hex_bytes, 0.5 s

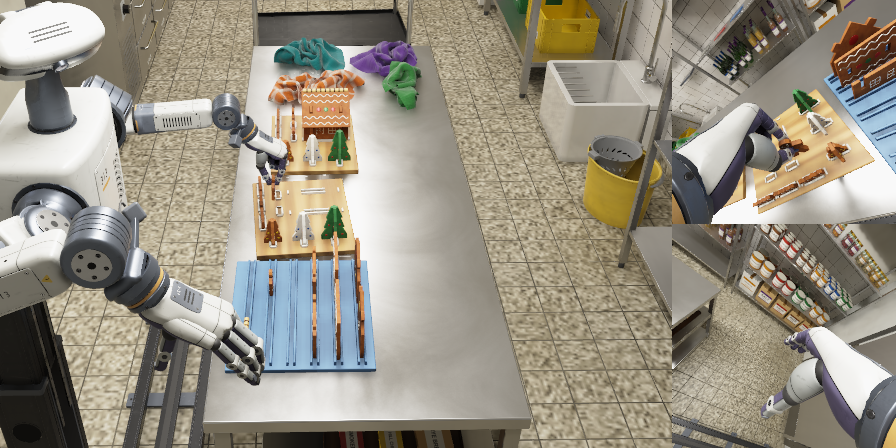R -154 760 746, 0 100 0, 100 0 1, 96, tips 15 -12 123, 21 106 124, 4 106 125, -13 107 122, -28 104 102. L -149 1167 1788, 1 100 -1, -99 1 -10, 0, tips 15 -36 124, 16 -54 126, 7 -45 63, -10 -43 56, -22 -42 51. Base. Camera 2189, 0 59 81, 100 -1 0

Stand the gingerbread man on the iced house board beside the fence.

80080080080080080000080080080080080080080080080080080080080080080024A78B9618178117B2FFF800800800800800800800800800800800800800800800800800800
